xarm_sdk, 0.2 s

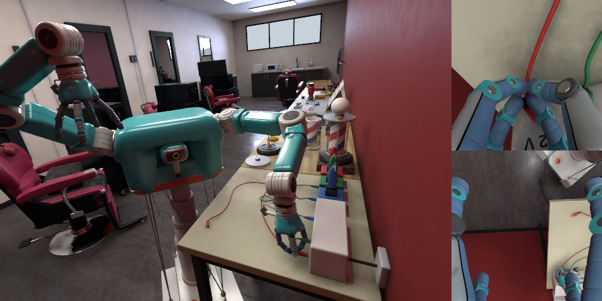R 364 -206 439, 0 0 -100, 0 100 0, 126, tips 0 -73 123, 72 0 123, 0 72 123, -72 0 123. L 572 273 33, 17 9 -98, -92 36 -13, 9, tips 0 9 122, 8 0 122, 0 -13 121, -9 0 121. Base. Camera 1017 -28 574, -90 25 -37, 30 95 -9
right.set_servo_cartesian([364.4, -205.7, 438.6, -179.9, -0.2, -179.9])
right.set_gripper_position(850)
right.move_thumb(0.0, -72.5, 123.2)
right.move_index(72.4, 0.0, 123.3)
right.move_middle(0.0, 72.4, 123.3)
right.move_ring(-72.4, 0.0, 123.3)
left.set_servo_cartesian([572.0, 273.2, 33.5, -172.5, 8.4, -110.3])
left.set_gripper_position(60)
left.move_thumb(0.0, 9.1, 122.3)
left.move_index(8.0, 0.0, 122.4)
left.move_middle(0.0, -13.2, 121.3)
left.move_ring(-9.2, 0.0, 120.5)
base.move(0.0, 0.0, 0.0)

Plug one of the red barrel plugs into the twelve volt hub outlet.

right.set_servo_cartesian([365.1, -205.0, 438.5, -179.9, -0.2, -179.9])
left.set_servo_cartesian([580.2, 283.3, 35.4, -172.1, 8.7, -109.9])
left.set_gripper_position(0)
left.move_thumb(0.0, 2.2, 118.9)
left.move_index(-2.6, 0.0, 116.9)
left.move_middle(0.0, -5.2, 117.8)
left.move_ring(-3.6, 0.0, 117.9)
base.move(0.2, 0.0, 0.0)
